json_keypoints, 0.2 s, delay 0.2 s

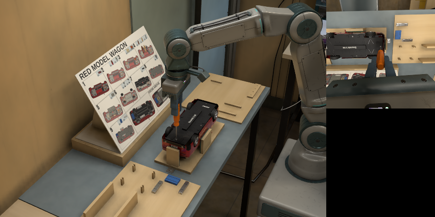R 455 239 221, 1 0 -100, -8 100 0, 17. Camera -48 1219 983, 40 -72 -57, -88 -48 -2
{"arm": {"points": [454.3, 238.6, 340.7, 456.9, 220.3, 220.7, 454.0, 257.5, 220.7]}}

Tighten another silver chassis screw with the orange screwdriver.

{"arm": {"points": [452.6, 238.0, 338.5, 446.9, 230.5, 218.4, 461.2, 244.7, 218.6]}}
